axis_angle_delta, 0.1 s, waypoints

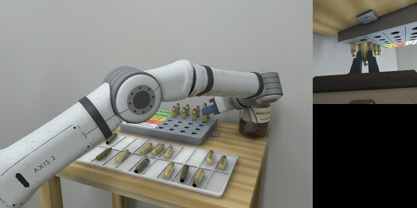R 746 207 67, -15 85 -50, -98 -17 0, 12. Camera 208 -501 355, 43 86 -29, 89 -45 0

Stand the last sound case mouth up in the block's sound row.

position: 0.0 0.1 -0.2; rotation: -0.07 0.68 0.73 0.1; gripper: 0.9
